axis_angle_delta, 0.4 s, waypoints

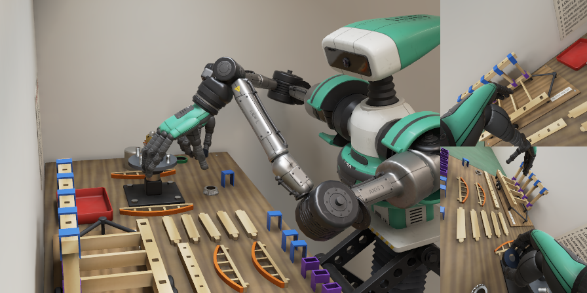R 449 -244 1002, 2 1 -100, 72 70 2, 34, tips 15 23 124, 22 73 125, 3 70 125, -12 65 121, -28 68 110. L 583 110 1095, 0 0 -100, -100 0 0, 96, tips 15 12 123, 21 -106 124, 4 -106 125, -13 -107 122, -28 -104 102. Base. Camera 819 1328 1541, -25 -92 -31, -97 25 2

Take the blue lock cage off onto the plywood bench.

right position: -3.4 1.8 -5.2; rotation: 0.01 0.00 1.00 16.6; gripper: 1.9; thumb: 0.1 1.3 -0.3; index: -0.1 -1.0 -0.2; middle: 0.0 -0.3 -0.1; ring: 0.0 0.0 0.0; little: 0.0 0.0 0.0
left position: 0.0 0.0 0.0
base: 0.0 0.0 0.0
